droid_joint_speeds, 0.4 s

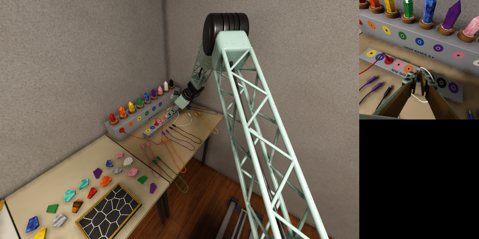R joints -5 57 86 62 36 -114, 996 252 62, 24 54 -81, 92 -39 1, 11. Torso joints 155. Base. Head -2 40. Camera 64 207 775, 77 -3 -64, -4 -100 0

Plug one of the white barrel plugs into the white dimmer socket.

[0.00, -0.02, 0.02, 0.01, 0.00, -0.02, 0.85, 0.000, 0.000, 0.000, 0.000, 0.00, 0.00]
